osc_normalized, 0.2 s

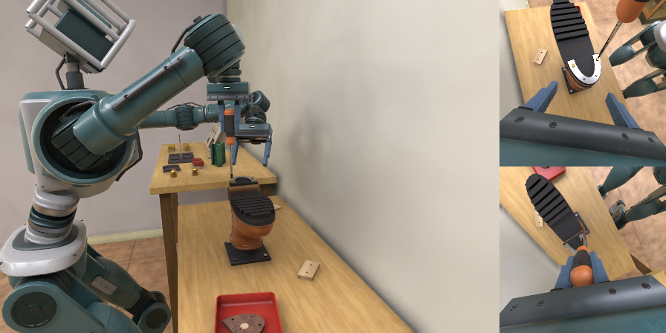R 396 -89 369, -1 2 -100, -85 52 2, 27. L 473 -30 255, -37 -44 -82, -76 64 1, 90. Base. Camera 101 -932 469, 37 90 -23, 92 -39 -3

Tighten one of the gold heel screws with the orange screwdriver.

[0.000, 0.003, -0.001, 0.001, 0.000, 0.669, 1.00, 0.000, 0.000, 0.000, 0.000, 0.000, 0.000, -0.64, 0.000, 0.000, 0.000]
